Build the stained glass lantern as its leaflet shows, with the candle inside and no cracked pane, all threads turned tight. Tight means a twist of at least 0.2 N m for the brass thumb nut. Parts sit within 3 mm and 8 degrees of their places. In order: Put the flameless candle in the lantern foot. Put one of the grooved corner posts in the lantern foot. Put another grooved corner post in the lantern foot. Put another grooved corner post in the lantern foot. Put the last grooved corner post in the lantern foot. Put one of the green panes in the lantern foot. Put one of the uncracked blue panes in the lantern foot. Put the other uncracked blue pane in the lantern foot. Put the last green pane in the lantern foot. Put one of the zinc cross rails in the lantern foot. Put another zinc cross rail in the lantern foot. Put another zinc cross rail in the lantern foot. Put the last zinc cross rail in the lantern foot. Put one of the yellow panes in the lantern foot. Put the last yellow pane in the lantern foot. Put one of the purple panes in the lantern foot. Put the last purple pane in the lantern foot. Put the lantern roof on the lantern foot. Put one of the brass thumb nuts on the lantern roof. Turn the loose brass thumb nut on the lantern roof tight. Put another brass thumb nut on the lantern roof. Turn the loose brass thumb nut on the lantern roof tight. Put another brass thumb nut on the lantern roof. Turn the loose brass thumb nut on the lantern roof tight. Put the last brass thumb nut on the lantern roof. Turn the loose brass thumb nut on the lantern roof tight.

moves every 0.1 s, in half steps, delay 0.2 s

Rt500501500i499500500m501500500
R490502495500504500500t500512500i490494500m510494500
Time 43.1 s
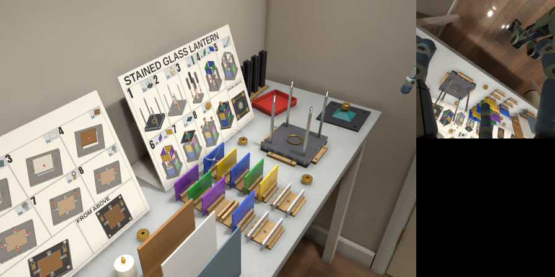C536 R621593420500600500454500411142t500418647i571541647m429541647e598499343

R474502489500510500500
R451504482500518500500t500511499i491495499m509495499
R431508474500528500500t500507499i491495499m509495499
R414510467500534500500t500506500i490495500m510495500
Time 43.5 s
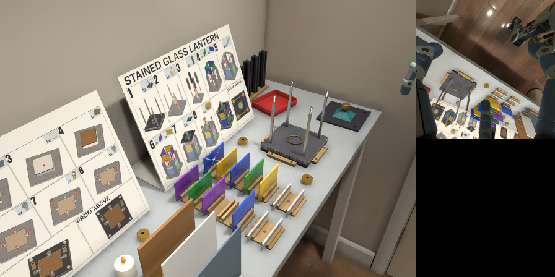C536 R617594419500600500450500414126t500429647i561535647m439535647e597498342

R404508463500538500500t500505500i490494500m510494500
R401508462499540501500t500506500i489494500m511494500
R401510462500540503500t500507500i490494500m510494500
R401512462500538503500t500508500i490494500m510494500
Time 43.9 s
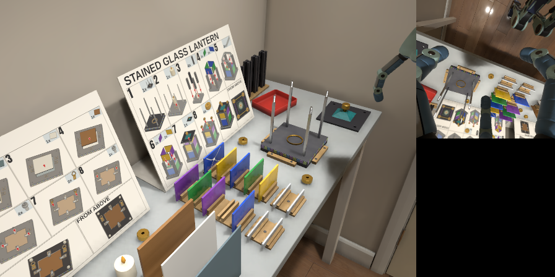C536 R598596411501600500429501430105t500436647i551530647m449530647e593497334

R400510461499538501500t500508500i490494500m510494500
R401510462499540501500t500508500i490494500m510494500
R401510462500540503500t500509500i491494500m509494500
R401510462500538503500t500509500i496497500m504497500
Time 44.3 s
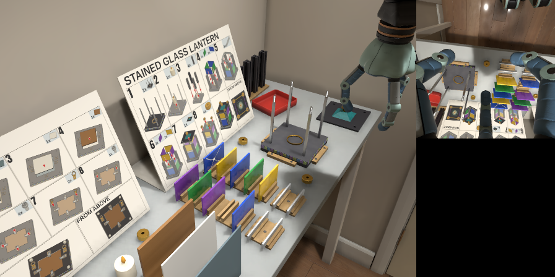C536 R576598403501600500411501454081t500446646i539523647m461523647e591496328

R401512462500538503500t500512500i496498500m504498500
R399512462499540501500t500511500
R400510464499540501500t500508499i487493497m513493497
R399510462500540503500t500504500i499499500m501499500
